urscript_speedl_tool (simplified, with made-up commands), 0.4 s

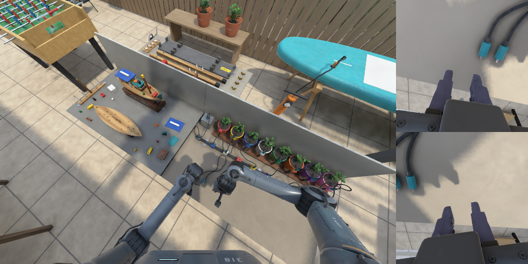R 126 868 2, -4 99 -15, 97 0 -25, 30. L -29 887 57, -6 99 -15, 90 -1 -44, 30. Base. Head 0 66. Camera 955, 0 91 41, 100 0 0

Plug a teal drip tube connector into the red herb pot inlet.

right: speedl(in_tool([-0.005, -0.003, 0.009, -0.01, -0.06, 0.01]), a=5)
right: rq_move(174)
left: speedl(in_tool([-0.004, 0.001, 0.008, 0.01, -0.05, 0.00]), a=5)
left: rq_move(171)
set_base([0.000, 0.000, 0.000])
set_head([0.00, 0.00])
